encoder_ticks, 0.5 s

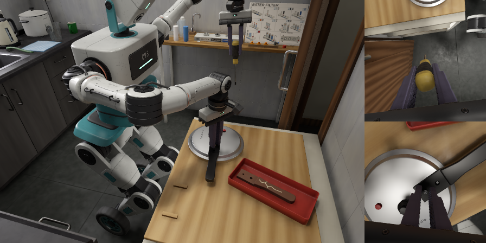R joints 98 22 -103 95 -83 80 106, 454 -67 61, 0 0 -100, -56 -83 0, 15. L joints 146 55 -122 101 -59 92 137, 433 288 294, 12 -8 -99, -99 -12 -11, 29. Torso joints 204. Base. Camera 619 -764 686, -32 74 -59, 93 38 -3
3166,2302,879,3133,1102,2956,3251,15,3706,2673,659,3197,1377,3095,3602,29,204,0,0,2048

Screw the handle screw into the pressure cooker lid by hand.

3150,2305,900,3133,1088,2974,2536,15,3707,2672,659,3197,1377,3095,3602,0,203,0,0,2048
